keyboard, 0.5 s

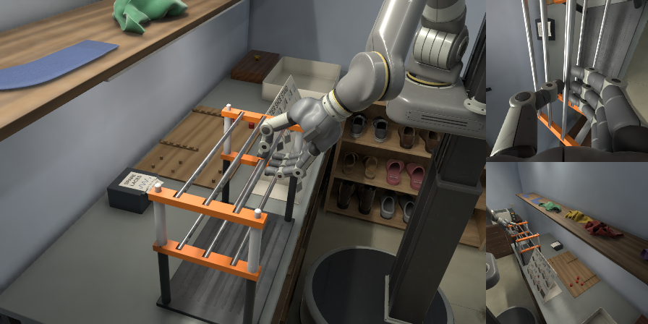R 86 477 765, -60 77 21, 73 63 -24, 9, tips 0 -17 175, 30 16 177, 0 16 177, -30 15 177. Base. Camera 820, 3 54 84, 100 -5 0

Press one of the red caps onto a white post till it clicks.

> d20 r26 s6 z12 thumb 0 -4 0 index 0 3 0 middle 0 4 1 ring 0 4 1
